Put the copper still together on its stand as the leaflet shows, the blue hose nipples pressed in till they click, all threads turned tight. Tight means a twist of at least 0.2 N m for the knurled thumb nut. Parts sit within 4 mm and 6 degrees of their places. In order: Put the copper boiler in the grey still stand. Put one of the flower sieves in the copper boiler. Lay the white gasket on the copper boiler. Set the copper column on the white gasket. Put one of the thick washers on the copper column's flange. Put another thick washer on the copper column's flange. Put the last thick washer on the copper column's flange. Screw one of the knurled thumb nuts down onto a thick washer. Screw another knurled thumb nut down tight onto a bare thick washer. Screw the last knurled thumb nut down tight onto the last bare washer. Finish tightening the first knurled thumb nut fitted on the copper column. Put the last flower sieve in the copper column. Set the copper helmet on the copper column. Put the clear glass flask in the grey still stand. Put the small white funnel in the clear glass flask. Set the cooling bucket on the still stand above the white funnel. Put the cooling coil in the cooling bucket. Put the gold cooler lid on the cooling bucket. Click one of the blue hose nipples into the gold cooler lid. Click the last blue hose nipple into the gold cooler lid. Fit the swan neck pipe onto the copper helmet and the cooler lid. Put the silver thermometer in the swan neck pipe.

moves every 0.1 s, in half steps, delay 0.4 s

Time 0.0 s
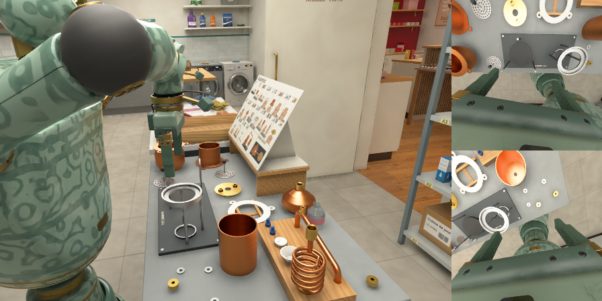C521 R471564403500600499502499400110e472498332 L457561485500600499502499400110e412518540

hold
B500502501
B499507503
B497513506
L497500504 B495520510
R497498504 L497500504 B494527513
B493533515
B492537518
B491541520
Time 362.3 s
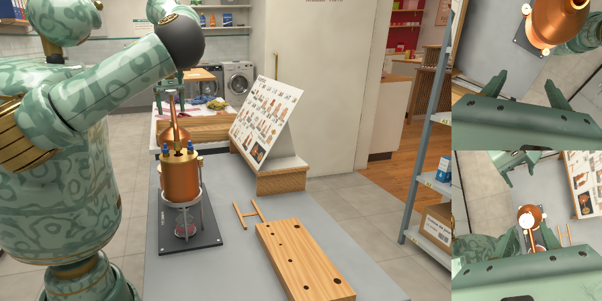C521 R457528479490590542597500523052e482497388 L444564527504599491414499449079e379528560

R526536387478500496506
R525542389478500496500
R525550393480500497504
R524558397481500495500
R523566401481500495500
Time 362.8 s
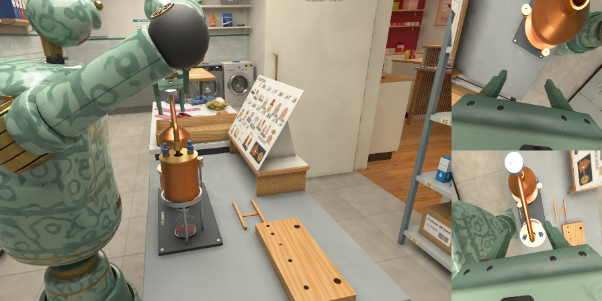C521 R464532450494596528597499524070e485495367 L445564527504599491414499449079e379528560

R523570401482500497500
R522570406482500497500
R522570410482500497500
R517562424486500498500
R512546443490500498500
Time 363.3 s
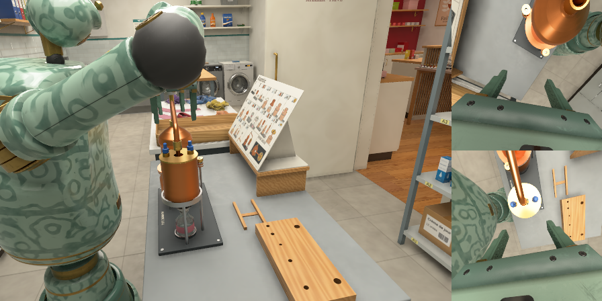C521 R470546423498599512597499523080e485500346 L445564527504599491414499449079e379528560

R508528465492500499500
R503512484
hold
hold
hold
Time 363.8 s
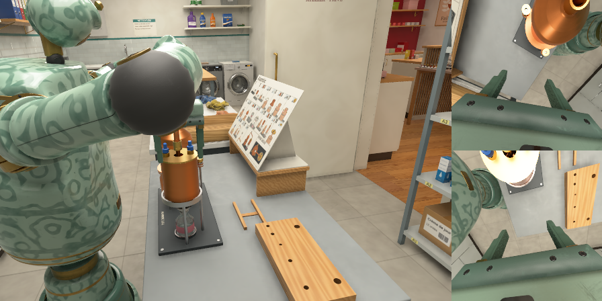C521 R475562402500600501597500523080e483510330 L445564527504600491414499449079e379528560

hold
hold
hold
hold
hold
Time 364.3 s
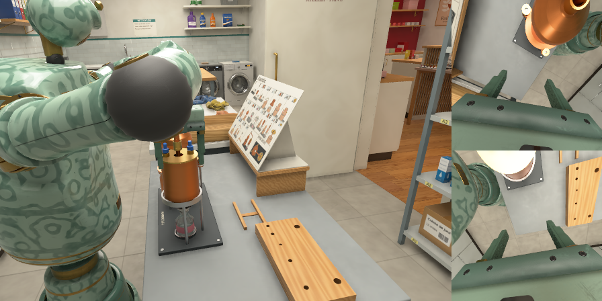C521 R475563400500600499597500523080e482511329 L445564527504600491414499449079e379528560

hold
hold
hold
hold
hold
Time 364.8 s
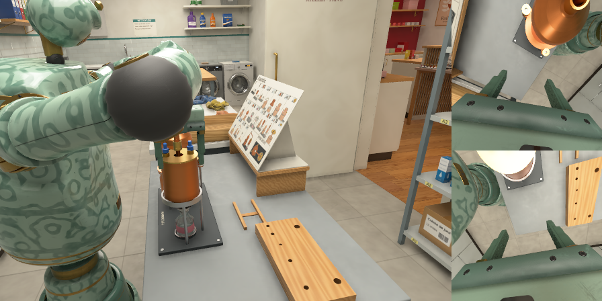C521 R475563400500600499597500523080e482511329 L445564527504600491414499449079e379528560

done
